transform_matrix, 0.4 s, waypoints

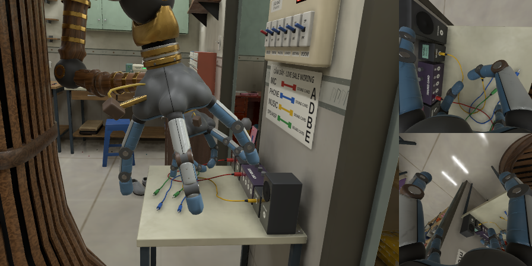R 397 -459 1048, 25 0 -97, 1 100 0, 195, tips 0 -110 179, 109 0 179, 0 109 179, -109 0 179. L 483 -90 901, 34 -28 -90, -64 -77 0, 21, tips 0 20 164, 136 0 165, 0 -20 164, -139 0 163. Base. Camera 356 -945 1248, 11 96 -26, 99 -10 4
right matrix: -0.967 0.006 0.253 0.397 0.007 1.000 0.002 -0.459 -0.253 0.004 -0.967 1.048; gripper: 0.195; thumb: 0.000 -0.110 0.179; index: 0.109 0.000 0.179; middle: 0.000 0.109 0.179; ring: -0.109 0.000 0.179
left matrix: 0.691 -0.639 0.338 0.483 -0.574 -0.769 -0.280 -0.090 0.439 -0.001 -0.898 0.901; gripper: 0.021; thumb: 0.000 0.020 0.164; index: 0.136 0.000 0.165; middle: 0.000 -0.020 0.164; ring: -0.139 0.000 0.163
base: 0.000 0.000 0.000

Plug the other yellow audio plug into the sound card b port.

right matrix: -0.967 0.006 0.253 0.398 0.007 1.000 0.001 -0.459 -0.253 0.003 -0.967 1.048
left matrix: 0.343 -0.924 0.168 0.444 -0.829 -0.382 -0.408 -0.039 0.442 0.001 -0.897 0.900; gripper: 0.022; thumb: 0.000 0.021 0.162; index: 0.146 0.000 0.158; middle: 0.000 -0.021 0.163; ring: -0.146 0.000 0.157
